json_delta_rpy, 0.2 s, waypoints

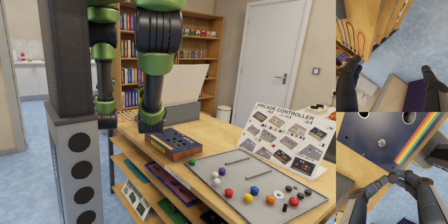R 368 300 930, 0 0 -100, -77 -64 0, 14, tips 0 -15 145, 12 15 146, -12 16 146. L 166 595 941, 16 53 -83, -85 -36 -39, 126, tips 0 75 145, 12 -74 147, -12 -74 147. Base. Camera -241 -736 1366, 55 78 -29, 82 -57 4

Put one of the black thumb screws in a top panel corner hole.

{"right": {"position": {"x": -1.1, "y": -0.9, "z": -15.8}, "grip": 0.00, "thumb": {"thumb_x": 0.0, "thumb_y": 10.3, "thumb_z": -4.1}, "index": {"index_x": 0.0, "index_y": -7.7, "index_z": -3.4}, "middle": {"middle_x": 0.0, "middle_y": -9.4, "middle_z": -3.6}}, "base": {"forward": 0.0, "left": -0.1, "turn_left": 0.0}}
